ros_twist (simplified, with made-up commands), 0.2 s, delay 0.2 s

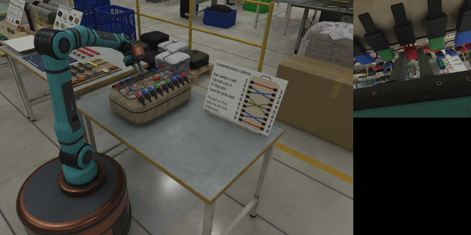R 525 243 188, 29 -69 -66, 92 38 1, 22. Camera 107 -1217 884, 34 76 -56, 91 -41 0

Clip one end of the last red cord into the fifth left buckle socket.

twist: {linear: {x: -0.006, y: 0.009, z: -0.010}, angular: {x: 0.00, y: 0.00, z: 0.00}}
gripper: {position: 0.000}
